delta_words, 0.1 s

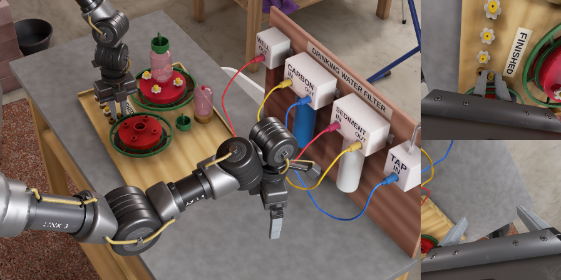R 119 1150 953, 0 100 0, 18 0 -98, 110. L -264 1350 1484, 0 100 1, 89 0 45, 18. Camera 1388, 0 70 71, 100 0 0

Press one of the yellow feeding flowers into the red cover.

R right 0 L right 0 close 18
